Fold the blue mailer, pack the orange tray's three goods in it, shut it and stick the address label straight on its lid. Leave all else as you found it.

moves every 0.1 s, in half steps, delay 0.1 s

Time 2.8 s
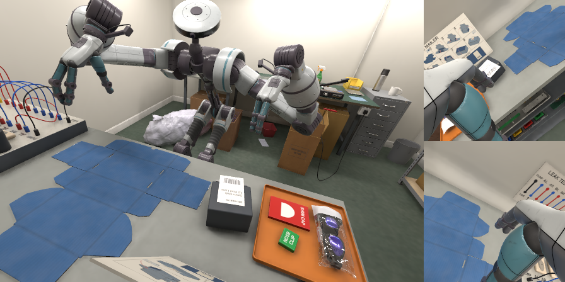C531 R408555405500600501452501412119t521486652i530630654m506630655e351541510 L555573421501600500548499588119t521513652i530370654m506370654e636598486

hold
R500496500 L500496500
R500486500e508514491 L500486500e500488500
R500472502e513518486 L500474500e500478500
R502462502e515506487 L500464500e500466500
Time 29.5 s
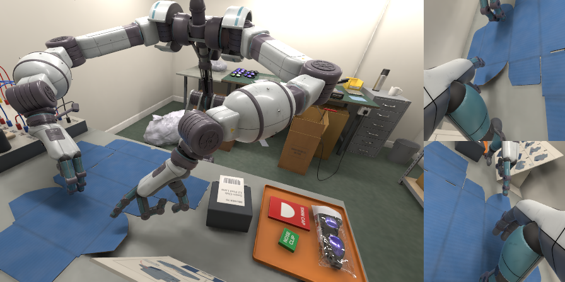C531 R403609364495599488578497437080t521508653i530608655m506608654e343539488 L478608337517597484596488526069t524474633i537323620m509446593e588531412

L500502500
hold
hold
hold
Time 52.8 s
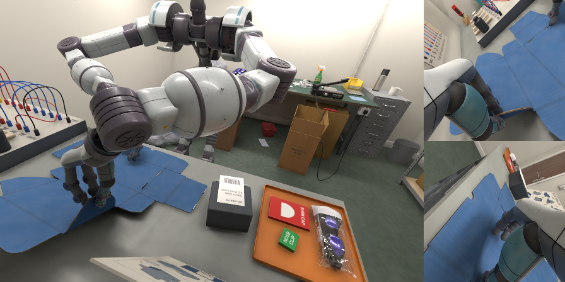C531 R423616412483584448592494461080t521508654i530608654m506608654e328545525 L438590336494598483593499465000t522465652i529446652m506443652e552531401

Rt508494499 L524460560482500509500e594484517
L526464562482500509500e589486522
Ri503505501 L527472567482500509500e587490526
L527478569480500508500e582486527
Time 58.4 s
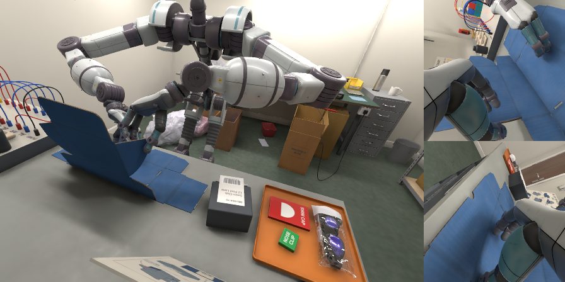C531 R423617412484584448592494461080t521508653i530609654m506608654e328545525 L454576372478577440594500465037t521481653i529423654m506424653e599537419

Rt507496500 Lt501503500
hold
Lt501498499
Lt500497500
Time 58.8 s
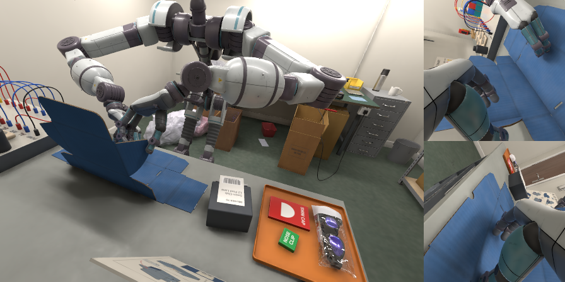C531 R423617412484584448592493461080t521508653i530608655m506608654e328545525 L454576372478577440594500465051t522485653i530414654m506414654e599537419

L504500501t500497500
Rt506496500 L514492513t500497500
L526484522t500497500
R495522497 L536480524502500498500t500496500
R495512497 L547482512509498494500
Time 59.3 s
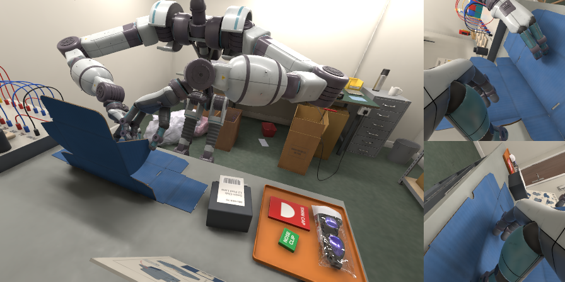C531 R423617412484584448592493461080t521508653i530608655m506608654e328545525 L457574374478577440594500465048t522483653i530414654m506414654e602535421

R493492496502500500500 L563486490519496488500t499497500
R492474488506498499500i502501500 L577490473526494483500
R488468471519498496500i499500499 L585490464529494479500t500497500e521462506
R485476454530500492500t497501500i498499500 L582496460529494479500t500497500e508466500
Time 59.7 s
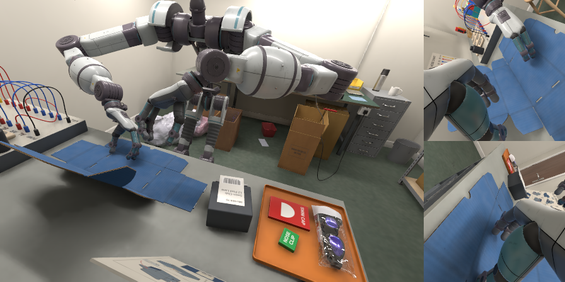C531 R421613410485586451592494462084t527504654i532609655m506608654e327539521 L472570374487586450594496467045t521479653i530414654m506414654e610528425

R481486441537500489500t495503500i498499500e516456424 L573510454527494477500t500497500
R481494435541500488500e526486424 L560520447525494477500t500497500
R479500432545500489500e535502417 L554532437522492474500t500497500
R479502432545498489500e542506415 L551540429521490469500t500497500
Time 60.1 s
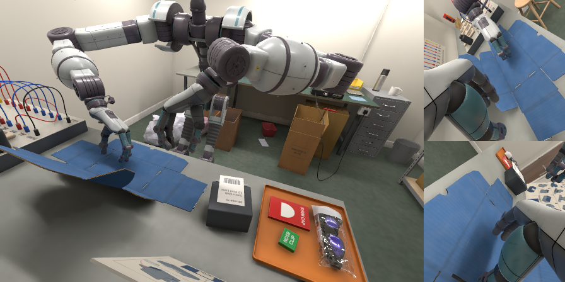C531 R418611399492597477592498461081t522507654i530608655m506608654e332534505 L488573364503594467594486469041t521476653i530414654m506414654e608525422

R485510444535500489500e541510427 L552542427521492469500t500497500
R492522462524500493500 L552542427521492469500t500497500
R493520482513500497500 L551542429519492469500t500497500
L546538434516492471500
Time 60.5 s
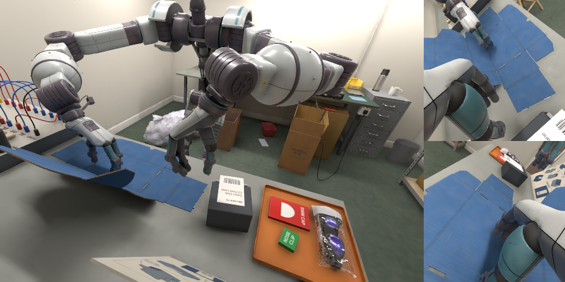C531 R415613390499600498592500462081t522507654i530608655m506608654e338536494 L498580351522595480592473471038t522473653i530414654m506414654e600524417

L531526459510494480500
hold
L502502498
hold
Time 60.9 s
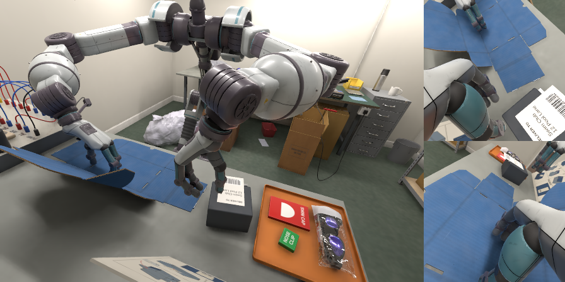C531 R415614390500600500592500462081t522507654i530608655m506608654e339537493 L505585343535593489589463472037t522471653i530414654m506414654e591525412

hold
hold
R500502500 L498502500
L498500502
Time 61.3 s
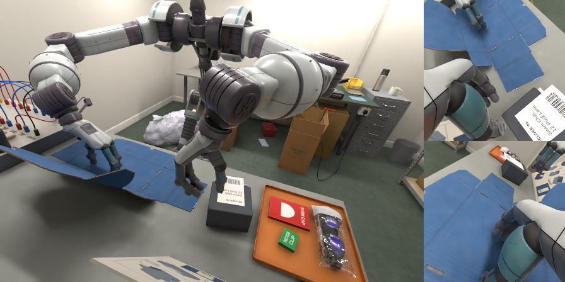C531 R415614390500600500592500462081t522507654i530608655m506608654e339537493 L506586343536593489588462472037t522471653i530414654m506414654e591525412

L500500502
hold
hold
hold
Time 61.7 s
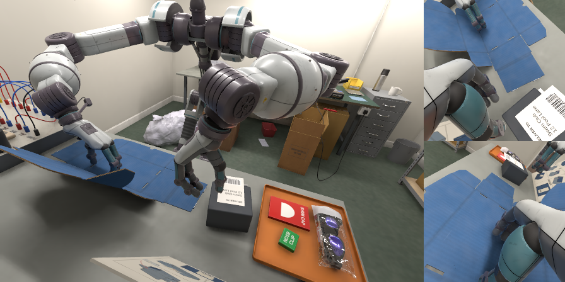C531 R415614390500600500592500462081t522507654i530608655m506608654e339537493 L505585343536593488588462472037t522471653i530414654m506414654e591525412

Lt500501501i500497501m500501500
Lt499509502i498487503m500510495
Lt500524502i496476502m501523475
Lt500534500i493465499m502530452
Lt501529498i494469496m502520450
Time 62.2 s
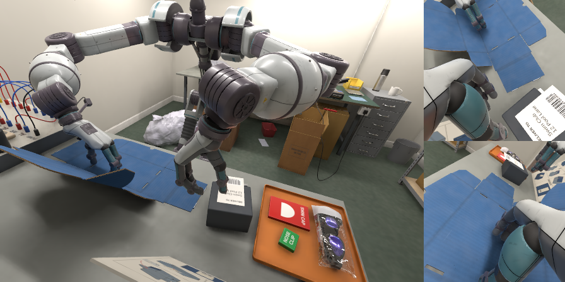C531 R415614390500600500592500462081t522507654i530608655m506608654e339537493 L505585343536593488588462472052t521486655i527396657m507432638e591525412

Lt500521496m501508470
Lm501502489
Lm500500494
hold
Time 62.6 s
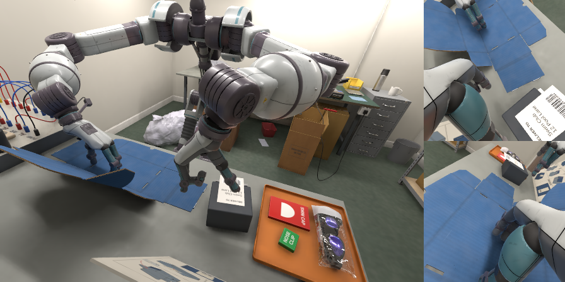C531 R415614390500600500592500462081t522507654i530608655m506608654e339537493 L505586343536593488588462472084t521513652i522371653m508446598e591525412

hold
hold
hold
R500498502 L497502495t500498501i499504501
R500486510496500501500 L486510471504500501500t500491502i499510502
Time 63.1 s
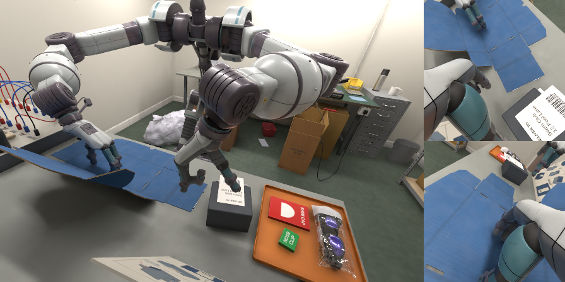C531 R415614390500600500592500462081t522507654i530608655m506608654e339537493 L505586343536593488588462472085t521514652i522370653m508446593e591525412

R501474523489500504500 L472520445506500501500t500487502i499513502e437506471
R506480540476500507500 L463526433505500503500t500486501i500513501e419506465
R513492556465500509500 L463528433505500503500t500490500i500511500
R517496565459500510500 L463530450503498505500t500491500i500510500
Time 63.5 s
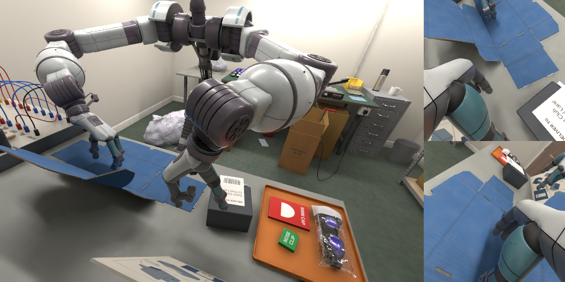C531 R416611395495599488592500462081t522507654i530608655m506608654e334534499 L499590332534594493589465471063t521499654i521386655m508446593e580526407

R519496567459500510500 L468536467503500505500t500491499i500510496
R521498566459500510500 L472540478501500506500t500491498i501511491
R521502559461500510500 L471540484500500508500t500491492i502510485
R516514544472500507500e490530557 L470542488500500510500t502490486i503509484
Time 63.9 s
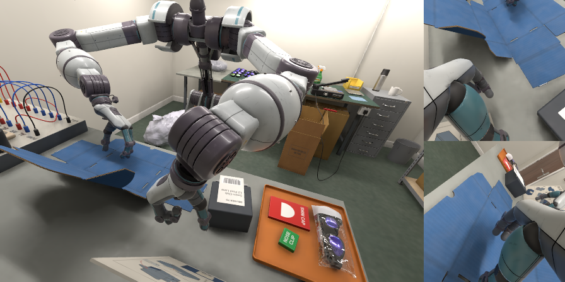C531 R420610409486589456592495462081t522507654i530608655m506608654e326537521 L491599325529596497591471470042t521486651i522403646m508446593e564531404

R507526526483500505500 L471540490502500509500t503490482i502503492
R502522509 L481528492501500506500t502495489i501504495
R500512502 L493514496t500495493
Lt499498500i500503499m500500499
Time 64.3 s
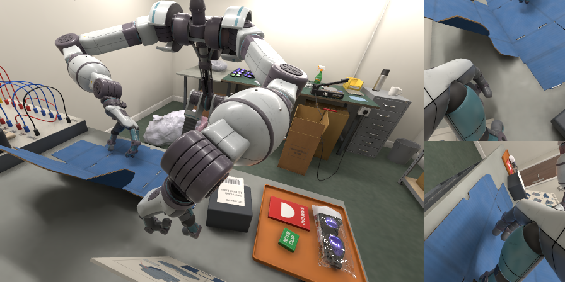C531 R421613412484585449592494462081t522507654i530608655m506608654e326541525 L487604323524597498592476470030t524477635i524408636m508446593e559535403

R502500502 Lt500501500i500501500
Lt500499499
Lt501497500i501504499m500500499
L498500500t500500499i500500499m500500501
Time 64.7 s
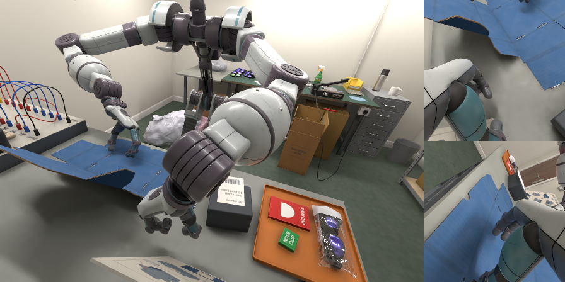C531 R421613412484585449592494462081t522507654i530608655m506608654e326541525 L487604323524597497592476470027t524476634i525410635m508446593e560535403

R498500500 L500498500t500500499i500500499m500500501
Lt500500499i499498501
Li500499501
hold
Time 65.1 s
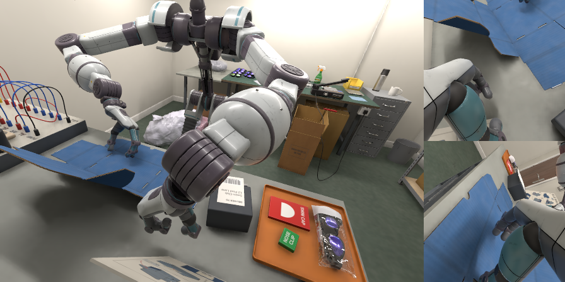C531 R421613412484585449592494462081t522507654i530608655m506608654e326541525 L487604323524597497592476470026t524474633i525410635m508446593e560535403

hold
Li504506503
hold
Li504506503
Li503487503
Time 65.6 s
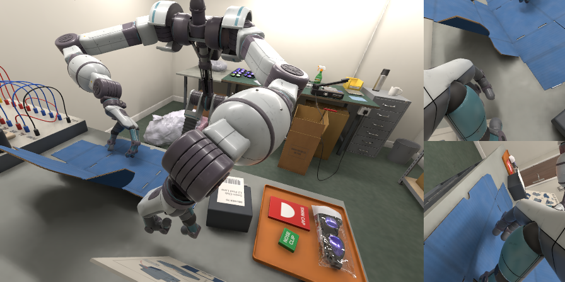C531 R421613412484585449592494462081t522507654i530608655m506608654e326541525 L487604323524597497592476470023t524474633i528415638m508446593e560535403

Li503487504
Li502487503
Li502486502
Li501486501
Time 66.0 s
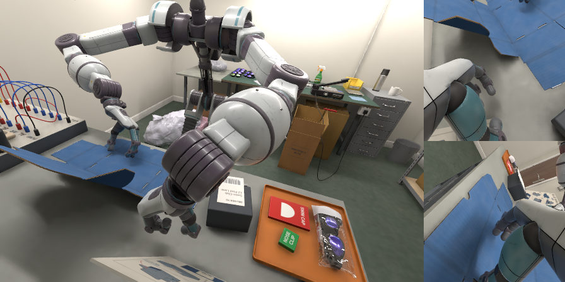C531 R421613412484585449592494462081t522507654i530608655m506608654e326541525 L487604323524597497592476470030t524474633i532401642m508446593e560535403

Li501486501
Li501486500
Li501486499
Li501486498
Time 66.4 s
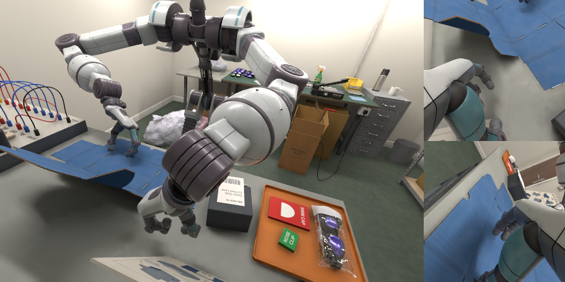C531 R421613412484585449592494462081t522507654i530608655m506608654e326541525 L487604323524597497592476470039t524474633i533382644m508446593e560535403

Li497506504
Li497506504
Li500495501
Li503485497
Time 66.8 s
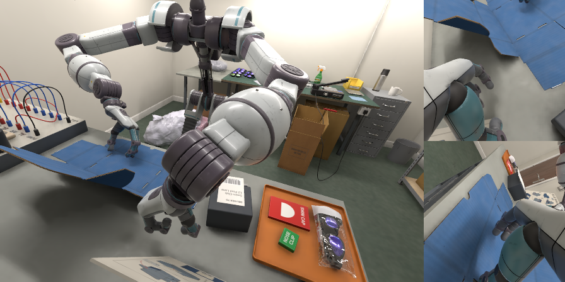C531 R421613412484585449592494462081t522507654i530608655m506608654e326541525 L487604323524597497592476470041t524474633i531379646m508446593e560535403

Li503485497
Li502485496
Li502486495
Li501486494
